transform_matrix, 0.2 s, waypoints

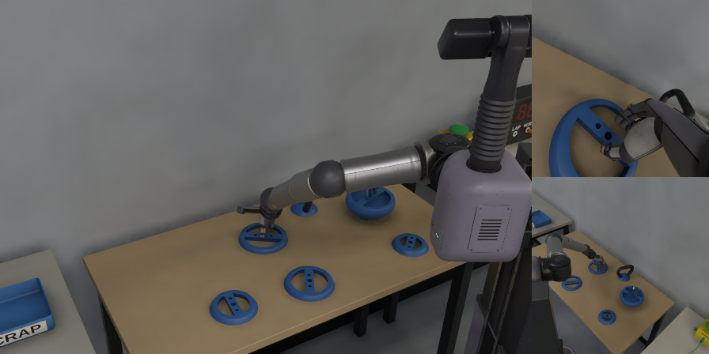R 502 -434 815, 12 -1 -99, -10 -100 0, 37, tips 12 14 105, 17 64 106, 3 64 105, -10 65 102. Base. Camera 503 1086 1899, 0 -86 -51, -100 0 1
matrix: 0.988 -0.098 0.122 0.502 -0.098 -0.995 -0.013 -0.434 0.123 0.001 -0.992 0.815; gripper: 0.037; thumb: 0.012 0.014 0.105; index: 0.017 0.064 0.106; middle: 0.003 0.064 0.105; ring: -0.010 0.065 0.102
base: 0.000 0.000 0.000

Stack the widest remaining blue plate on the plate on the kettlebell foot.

matrix: 0.988 -0.098 0.122 0.501 -0.098 -0.995 -0.013 -0.433 0.123 0.001 -0.992 0.812; thumb: 0.013 0.014 0.105; middle: 0.003 0.065 0.106
